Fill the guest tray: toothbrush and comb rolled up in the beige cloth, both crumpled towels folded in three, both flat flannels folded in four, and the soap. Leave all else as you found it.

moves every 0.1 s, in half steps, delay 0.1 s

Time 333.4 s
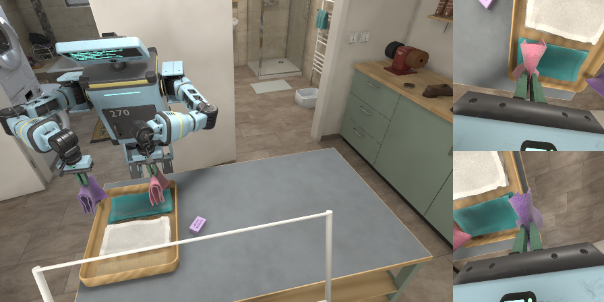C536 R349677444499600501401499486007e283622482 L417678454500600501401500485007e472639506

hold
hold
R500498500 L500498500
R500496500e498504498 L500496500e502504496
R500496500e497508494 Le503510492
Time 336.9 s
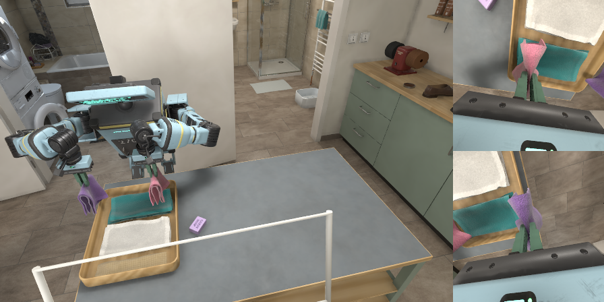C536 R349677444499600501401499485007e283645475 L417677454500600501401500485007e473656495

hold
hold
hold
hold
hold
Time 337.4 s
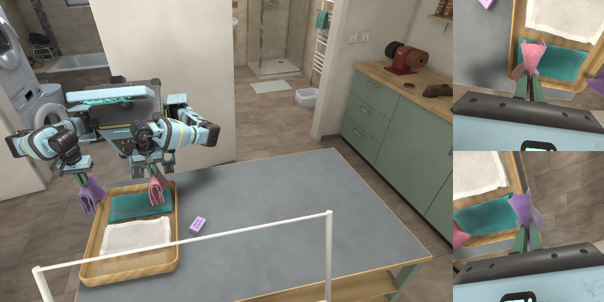C536 R349677444499600501401499485007e283645475 L417677454500600501401500485007e473656495

hold
hold
hold
hold
hold
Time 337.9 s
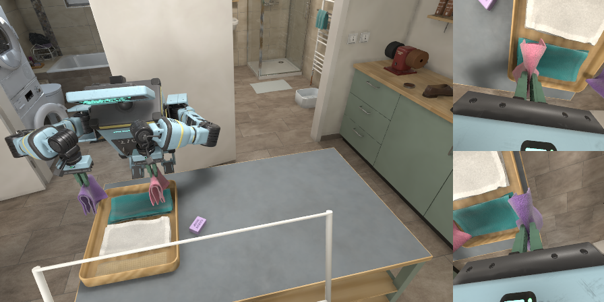C536 R349677444499600501401499485007e283645475 L417677454500600501401500485007e473656495

hold
hold
hold
hold
L493502489500500504500
L487504476499500508500e494494497
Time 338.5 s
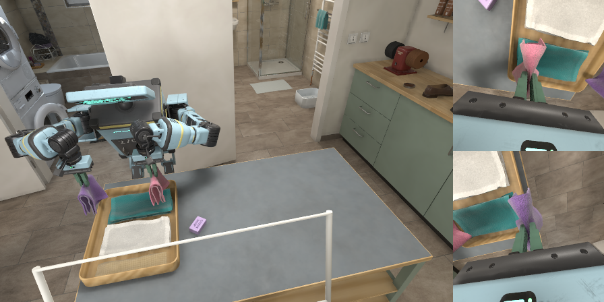C536 R349677444499600501401499485007e283645475 L417677454500600501401500485007e473656495

Re502498500 L478506463498500514500e492486497
L471506454496500518500e488482497
L468508448496500520500e483492492
L466506445495498522500e483502492
L466510445495498524500
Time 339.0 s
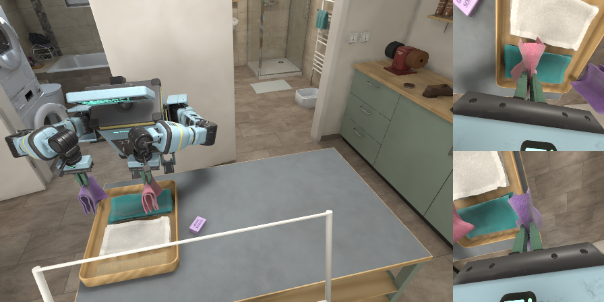C536 R349677444499600501401499485007e283645475 L412679446489599499402489485007e470653494

L468512448495500524500
L468510450495500526500
L467510454495498526500
L469512456494498530500
L469512456494500532500
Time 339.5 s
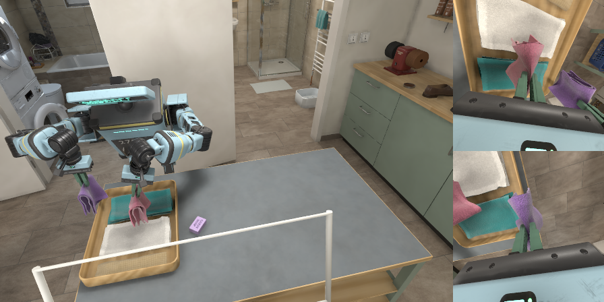C536 R349677444499600501401499485007e283645475 L402682430466594495407466485007e464658491

L471514458494500533500
L470512462494500533500
L472512464494498533500
L472514464494498533500
L476514467494500532500
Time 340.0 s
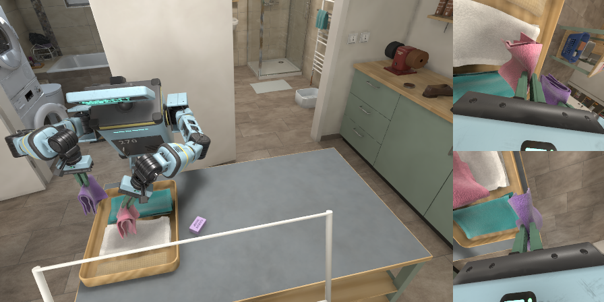C536 R349677444499600501401499485007e283645475 L394685419440579491422439487007e461668489

L479514473494500530500
L482510480495500524500
L488508486496500516500
L495502493499498508500
L498500500500498504500
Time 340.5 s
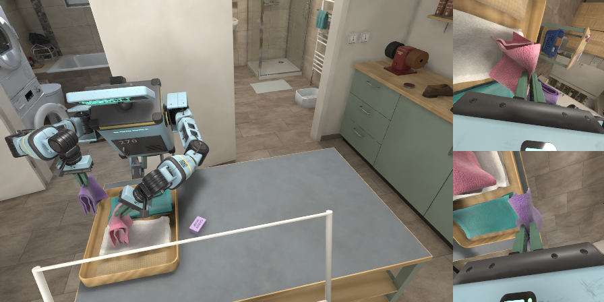C536 R349677444499600501401499485007e283645475 L389688412423563488438422490007e458676488

L500498500
hold
hold
hold
L500502500
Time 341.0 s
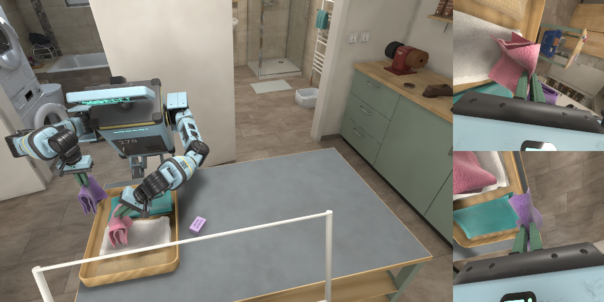C536 R349677444499600501401499485007e283645475 L389689412422562487439421490007e458677488

L502506500500500502500
L506512501500500504500
L512514501
L520512502500500504500
L526510503500500504500
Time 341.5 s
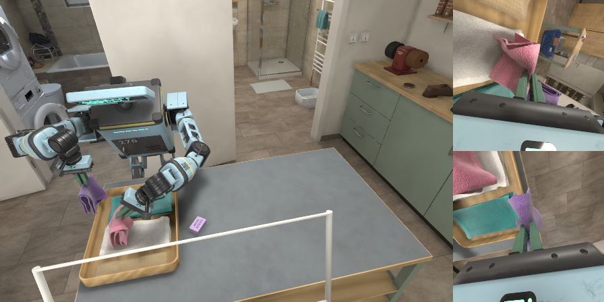C536 R349677444499600501401499485007e283645475 L390691412422561487440420490007e459679489

L532510506500500504500
L533510506499500506500
L536510504
L533512506
L532512506
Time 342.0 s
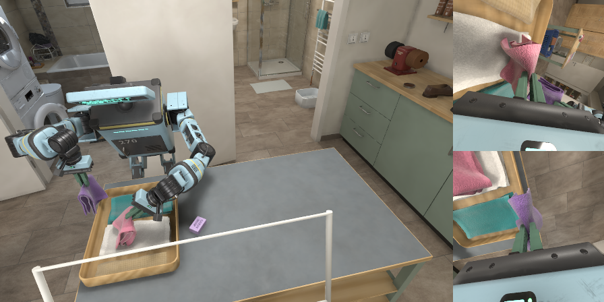C536 R349677444499600501401499485007e283645475 L398693414419558486443418491007e465683492

L530514506
L530514506
L526516505
L520512502
L514508502
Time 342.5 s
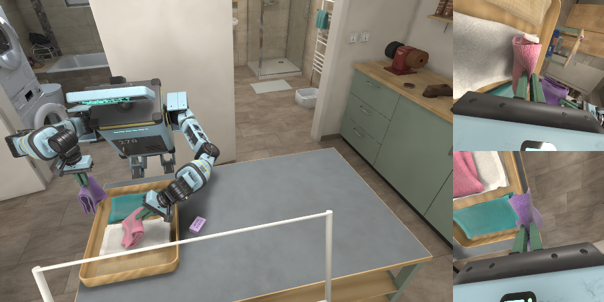C536 R349677444499600501401499485007e283645475 L406697415419558487443418491007e470685495

L508504501
L502502500
hold
hold
hold
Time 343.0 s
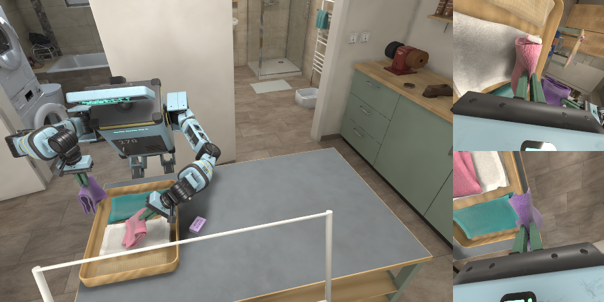C536 R349677444499600501401499485007e283645475 L408699415419558487443418491007e470686495

hold
L504504500
L512510501
L520516504
L524520505500500500500
L526524505
L526526503500500498500
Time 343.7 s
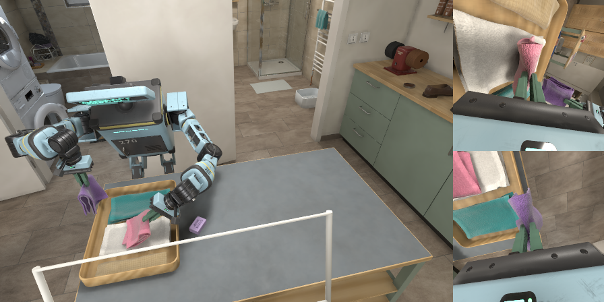C536 R349677444499600501401499485007e283645475 L412702416420558487443419490007e472687497

L526526503e513500508
L526526505500500496500e511502505
L524526505500500496500e509504505
L520526504502500496500
L520522502502500496500
